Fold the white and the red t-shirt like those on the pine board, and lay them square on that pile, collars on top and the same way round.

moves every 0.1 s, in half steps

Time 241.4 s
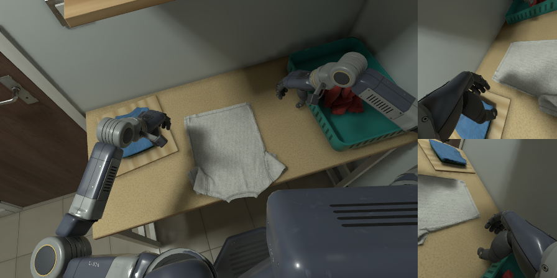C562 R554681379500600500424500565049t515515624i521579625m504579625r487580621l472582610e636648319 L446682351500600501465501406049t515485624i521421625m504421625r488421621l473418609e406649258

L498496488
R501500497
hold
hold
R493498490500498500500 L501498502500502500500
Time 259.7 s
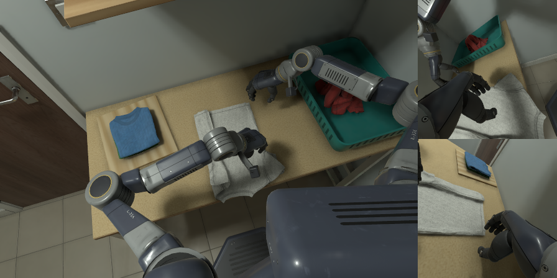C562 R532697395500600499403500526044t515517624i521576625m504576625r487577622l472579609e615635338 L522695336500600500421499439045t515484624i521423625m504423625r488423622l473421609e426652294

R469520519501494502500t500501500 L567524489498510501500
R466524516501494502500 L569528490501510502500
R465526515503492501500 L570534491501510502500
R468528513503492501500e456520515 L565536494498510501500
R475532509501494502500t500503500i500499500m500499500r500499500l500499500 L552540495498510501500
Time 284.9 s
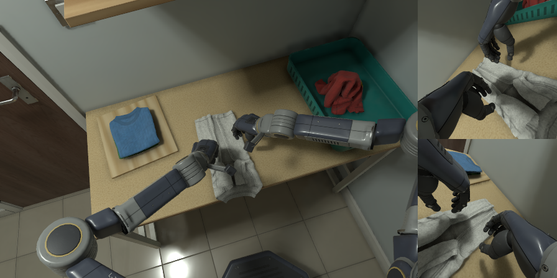C562 R513701357494600495433500575027t515526624i521568625m504568625r487568622l472570609e605626313 L487704336506600502483503401024t515472624i521434625m504433625r487433621l473431610e422628261

R491476580l500502500 L521488463506490503500
R489480581t500495500i500505500m500505500r500505500l501505500e463526511 L526490461506492503500t500504500i500496500m500497500r500497500l500497500
R491482580t500497500i500502500m500502500r500502500l501502500e454522511 L529492457505492504500m500497500r500497500l500497500
R492488566t500494500i500505500m500505500r500505500l500505500 L530496454505492504500t500504500i500497500m500497500r500497500l500497500
R495490549t500497500i500502500m500502500r500502500l500502500 L531498456507492505500i500497500m500497500r500497500l500497500e513514516
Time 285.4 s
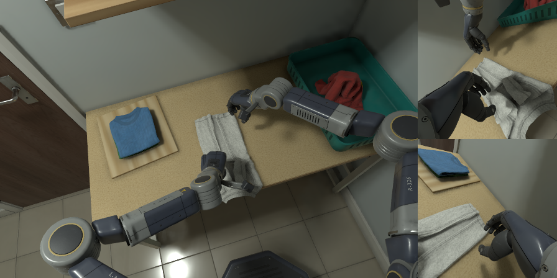C562 R510697378494600494433500575039t515520624i521573625m504573625r487574622l472576609e595632316 L494702325502600509492509401033t515477624i521429625m504429625r487429621l473427610e422631262

R499492528t500496500i500504500m500504500r500504500l500504500 L537500455509488504500e518520524
Rl500502500e492504502 L541506450508484502500t500502500e526532531
R502498499 L547516449510482501500r500499500e538546541
R501500497500502500500 L550528450512482500500l500499500e550556546
L538536461509484500500e550554537
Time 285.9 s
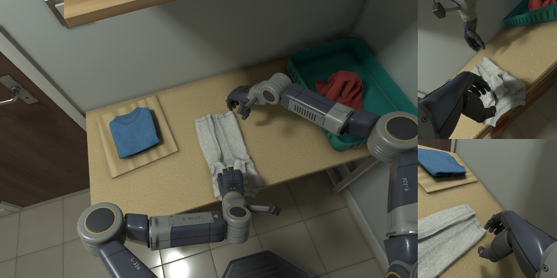C562 R510696380493600494434500575044t515517624i521576625m504576625r487577622l472579609e593633316 L506706313499598519507519402037t515479624i521427625m504427625r487427621l473425610e431641271

L522540477507488501500e537546523
L509546491e521536509
L503548496500498500500e510528501
L501542497e506522499
L499532498
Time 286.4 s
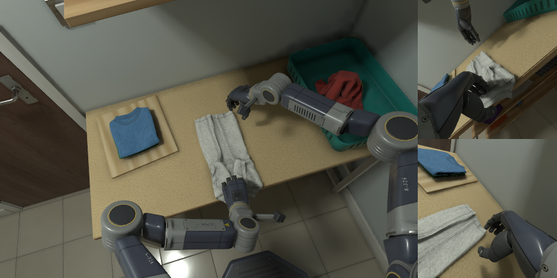C562 R510696380493600494434500575044t515517624i521576625m504576625r487577622l472579609e592633316 L508718311498598521511521403037t515479624i521427625m504427625r487427621l473424610e437651274

L499518498
hold
hold
Lt500499500i500501500m500502500r500502500l500501500
Lt500497500m500501500r500505500l500505500
Lt500499500i500500501r500501500l500500499
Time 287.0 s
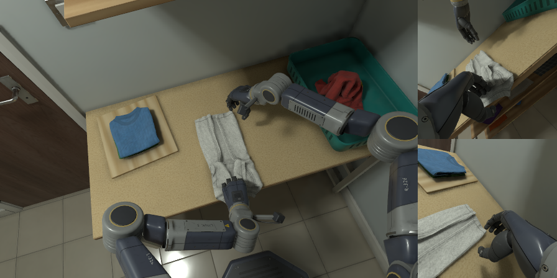C562 R510696380493600494434500575044t515517624i521576625m504576625r487577622l472579609e592633316 L508719311498598521511521403035t515478624i521427625m504428625r487429621l473427610e437652274

Lt500497500i500501500m500501500r500504500l500505500
Lt501490498i500505499m500503499r500503500
Lt500499500i500501500m500501500r500502500l500503500
Lt500494500i500504500m500502500r500502500l500502500
Lt499503502m500502501r500499500l500499500
L500502496t500496500i500502500m500501500r500502500l500501500
